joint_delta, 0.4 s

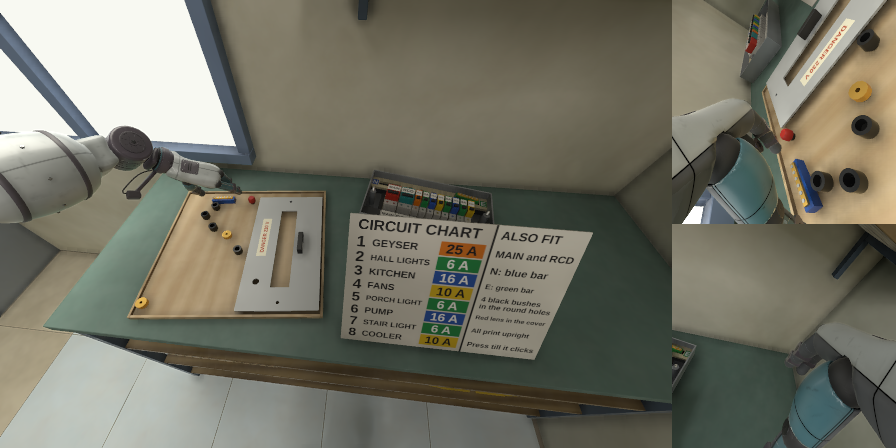R joints 81 112 -42 131 -101 74 -122, 470 -547 410, 0 0 -100, 87 -49 0, 119, tips 21 -14 152, 30 130 154, 6 130 155. L joints 92 67 -86 89 118 -41 -91, 752 395 58, 41 2 -91, -9 100 -2, 64, tips 21 0 153, 21 -115 154, 8 -54 93. Torso joints 470. Base. Head 3 52. Camera 196 4 624, 62 3 -79, 5 -100 0

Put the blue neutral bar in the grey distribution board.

R500500500500500499500500t500500500i500500500 L475490506486504513481476t500483500i500518500m500500500 B500500500
